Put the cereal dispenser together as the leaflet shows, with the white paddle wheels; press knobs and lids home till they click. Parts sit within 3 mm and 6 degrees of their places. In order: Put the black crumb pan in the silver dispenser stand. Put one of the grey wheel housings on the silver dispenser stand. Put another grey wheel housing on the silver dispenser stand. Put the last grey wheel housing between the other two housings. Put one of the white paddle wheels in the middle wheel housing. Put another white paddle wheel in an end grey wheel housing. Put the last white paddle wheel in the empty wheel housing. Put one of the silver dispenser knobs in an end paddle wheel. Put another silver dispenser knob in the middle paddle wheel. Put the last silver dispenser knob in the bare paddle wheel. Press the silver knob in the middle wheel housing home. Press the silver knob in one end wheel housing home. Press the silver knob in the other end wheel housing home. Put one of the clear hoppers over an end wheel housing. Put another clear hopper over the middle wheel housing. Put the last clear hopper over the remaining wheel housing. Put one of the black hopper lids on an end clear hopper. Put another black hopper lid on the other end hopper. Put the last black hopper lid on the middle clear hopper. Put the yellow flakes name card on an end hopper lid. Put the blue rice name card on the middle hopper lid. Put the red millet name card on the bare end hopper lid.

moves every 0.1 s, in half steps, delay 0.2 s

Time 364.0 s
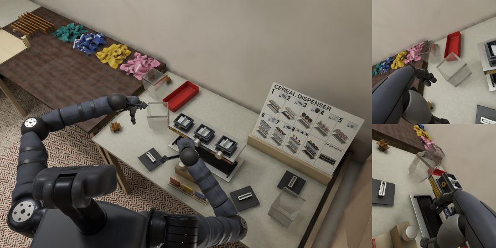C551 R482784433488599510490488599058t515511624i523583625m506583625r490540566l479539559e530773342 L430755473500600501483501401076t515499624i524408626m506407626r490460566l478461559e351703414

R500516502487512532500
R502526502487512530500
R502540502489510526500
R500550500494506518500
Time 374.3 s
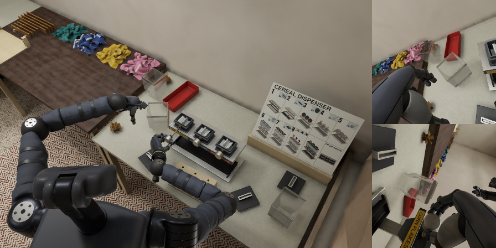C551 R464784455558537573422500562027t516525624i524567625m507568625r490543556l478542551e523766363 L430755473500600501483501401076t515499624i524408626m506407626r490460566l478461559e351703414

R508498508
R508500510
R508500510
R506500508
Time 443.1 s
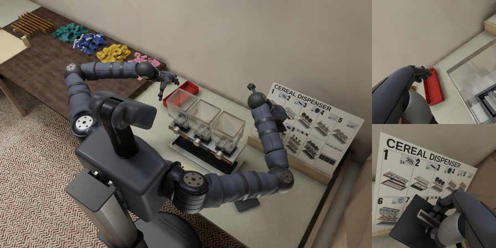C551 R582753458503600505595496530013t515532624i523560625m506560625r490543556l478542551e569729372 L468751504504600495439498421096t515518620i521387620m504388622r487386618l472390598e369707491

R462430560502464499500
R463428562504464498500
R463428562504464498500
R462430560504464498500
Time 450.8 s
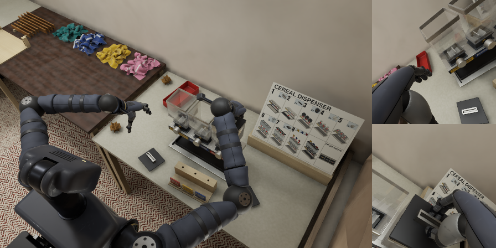C551 R534736443501600504562496579012t515532624i523560625m506560625r490543556l478542550e529720348 L435751458504600495439498421096t515518620i521387620m504388622r487386618l472390598e337707445

Rt502516495i499492498m500492497
R501510502t501505499i500498499m500498499
Rt500499500i500501500m500501500
R501508502t500498500i500503500m500503500
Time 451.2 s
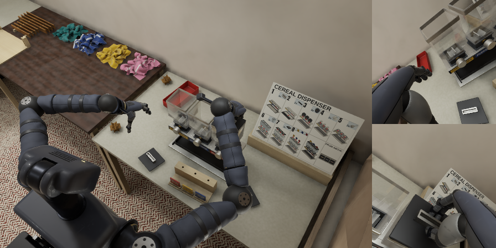C551 R534736443501600504562496579014t514531624i523560625m506560625r490543556l478542550e529720348 L435751457504600495439498421096t515518620i521387620m504388622r487386618l472390598e337707445

R501506502t500497500i500504500m500504500
Rt500496500i500505500m500505500
Rt501491500i500509500m500508500r500499502l500499501
Rt501490500r500498506l501498505
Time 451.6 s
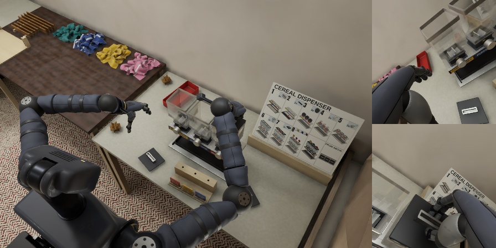C551 R534736443500600504562497579022t514529624i523565625m506565625r490543556l478542550e529720348 L435751458504600495439498421096t515518620i521387620m504388622r487386618l472390598e337707445

Rt501489500m500505500r500498504l501497505
Rt501491501r500498506l501499506
Rr500499505
Rl500500503 Li501501500
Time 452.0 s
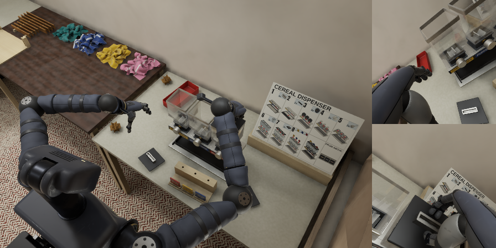C551 R534736443500600504562497579035t515521623i523571625m506571625r490541561l479539556e529720348 L435751458504600495439498421096t515518620i521387620m504388622r487386618l472390598e337707445

Rt501497501m500500501r500500502 Lt500499501i502502502m501501501r500514503l500503502
Rr500500501l500500501 Lt500496502i502504503m502503502r501549496l501526509
Rt501498501 Lt500494503i502506503m502505503r502569468l505560498
Rt501499500 Lm502505502r502554450l507565469
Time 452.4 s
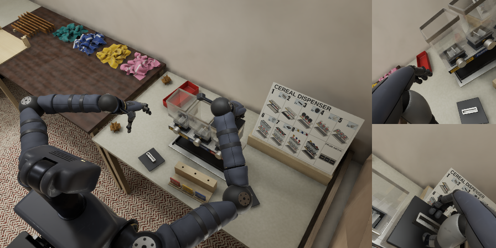C551 R534736443500600504562497579037t515519624i523571625m506571625r490540566l478539559e529720348 L435751458504600495439498421096t515516621i523390623m505389623r488422618l473407606e337707445

Rm500501500 Lm501503502r502523459l505541455
Rt501500500 Lr501504481l502511468
Rm501500500 Ll500500489
Rt500500501 Lr500500498l501500498
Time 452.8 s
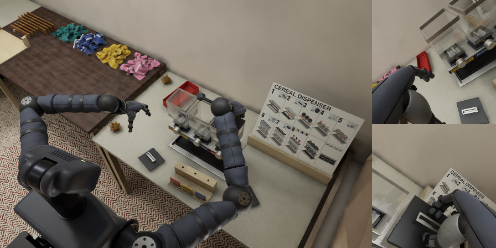C551 R534736443500600504562497579037t515520624i523571625m506572625r490540566l478539559e529720348 L435751458504600495439498421096t515512623i524394624m506393625r490461570l478462564e337707445

Rt500501500m500499500 Lt500498501i500502501m500501500r500499496l500500496
R500490500t500509499i500496500m499495499r500500499l501500499 L500512500500502500500t500486502i500514502m500510500
R500470500t500501500i501500500m499500500r500500501l501500500 L502530499500504500500t500483501i500516501m500512499
R500438500i500501500m500501500 L504556498503508501500m500511500
R500412500r500500501 L503578496503512501500t500491499i500509499m500512500
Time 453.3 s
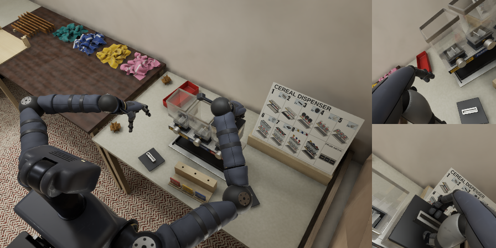C551 R534734443500600504562497579029t515525624i523569625m506569625r490540565l479539559e529719348 L435753458504600495438498421087t515504625i523403626m506399626r490460566l478461560e337708445

R497410499t500498500 L505594496503514501500t500486500i500512500m500512500
R499428498 L505602496504514503500t500491500i500512500m500512500e507534501
R500458500 L505604496505514502500t500494500i500505500m500512500e509534500
R502482499 L505604496504514500500t500497500i500505500m500505500e511536499
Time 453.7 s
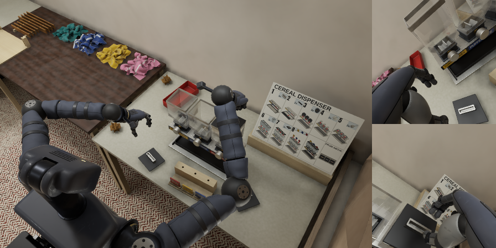C551 R534718443500600504562497579034t515523624i523571625m506571625r490540566l479539559e527709352 L436770457502600496432499427056t515488624i523418625m506415625r490460566l478461560e338715445

R502498499 L505604497503514501500m500505500
L505604496503512501500t500497500m500503500
L503602496503510501500t500496500i500502500
L501596497502508499500t501483497i499509499m500508498r500500497l501499498
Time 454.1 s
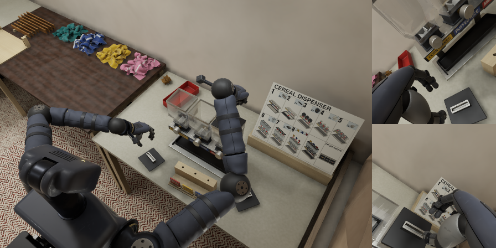C551 R534714443500600504562497579034t515522624i523571625m506571625r490540566l479539559e527707353 L437792456500600499424499435044t515483624i523425625m506423625r490460566l478461560e341724445

L500580500t500495500i500503500m500503500r500500499l501500500
L499560498t499503500i501498500m500498500r500500501
L500536500m500496501l500500501
hold
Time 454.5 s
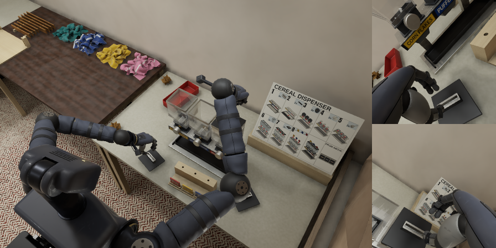C551 R534714443500600504562497579034t515522624i523571625m506571625r490540566l479539559e527707353 L438813456500600500421500438032t515476624i523429625m506428625r490460565l479461559e344732443

Li500499500
hold
Li500501500m500501500
L500506500t500495500i500505500m500505500
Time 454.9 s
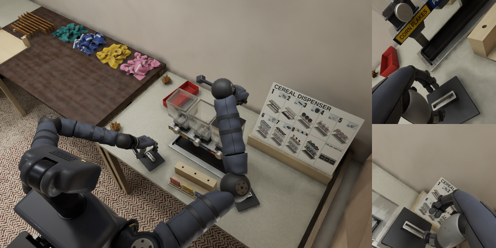C551 R534714443500600504562497579034t515522624i523571625m506571625r490540566l479539559e527707353 L438815456501600500422500438039t515480624i524426625m506426625r490460566l479461559e344734443

L499518498501500502500t500496500e510504502
L499528498i500505500m500505500
L500530500t500497500i500505500m500505500
L500530500i500505500m500505500
L500528500t500497500i500505500m500505500
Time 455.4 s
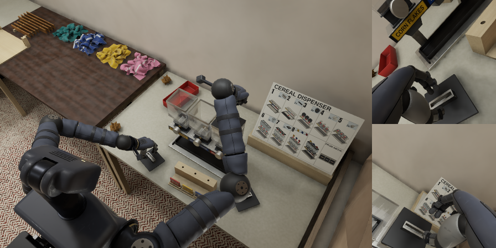C551 R534714443500600504562497579034t515522624i523571625m506571625r490540566l479539559e527708353 L437819456500600500422500438030t515477624i524432625m506431625r490460566l479461559e346736443

L500520500t500497500i500505500m500505500
Lt500497500i500505500m500505500
Lt500497500i500505500m500505500
Lt500497500i500505500m500505500
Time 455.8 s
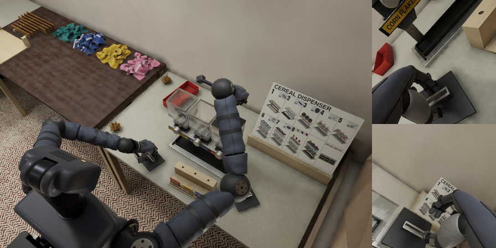C551 R534714443500600504562497579034t515522624i523571625m506571625r490540566l479539559e527708353 L438824456500600500422500438020t515473624i524438625m506438625r490460566l479461559e347738442

Lt500496501i500505500m500505500
Lt500495499i499502499m500502499r500500499
Lt501486496i498505498m500505497r500500497l500500498
Lt502478492i498509496m499509495l501500497
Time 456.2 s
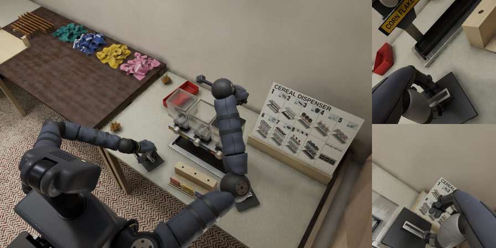C551 R534714443500600504562497579034t515522624i523571625m506571625r490540566l479539559e527708353 L438824456500600500422500438015t515472625i524442626m506442626r490460566l479461559e347738442

Lt502478493i498511496m499510495r500500497
L500500500t502478492i498513495m499512494r500500497l501499497
Lr500500497
Li498512496r500500497l500500498
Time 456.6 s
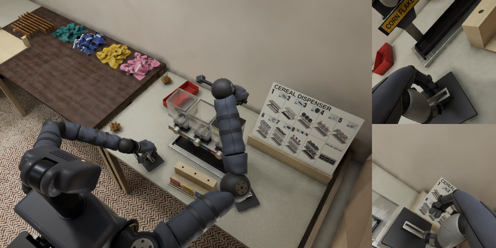C551 R534714443500600504562497579034t515522624i523571625m506571625r490540566l479539559e527708353 L437824456500600500422500438012t515470624i524442625m506442625r490460562l479461556e347738442

Lm499512495r500500497l500500498
L500486500
L500466500r500499497l500499498
L503436501
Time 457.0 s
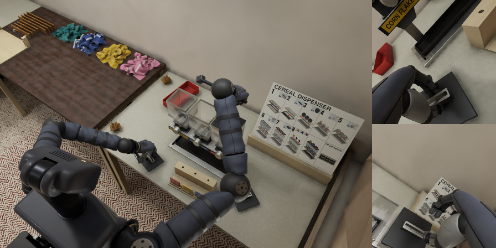C551 R534714443500600504562497579034t515522624i523571625m506571625r490540566l479539559e527708353 L437823456500600500422500438012t515470624i524443626m506442626r490460559l479460553e346738442

L506410499500498500500e490454511
L513394500500496500500r500499499l500499499e493448512
L518390500500496500500e497448512
L522388500501494497500e501454511
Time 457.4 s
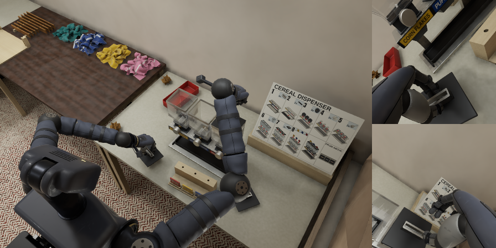C551 R534714443500600504562497579034t515522624i523571625m506571625r490540566l479539559e527707353 L439803456500600501423500436012t515470624i524443626m506442626r490459557l478459552e344729444

L523388502501494497500r499499499e503456510
L523388502499494498500e511456510
L525390501500492500500e519456511
L528390502502492499500e520458510
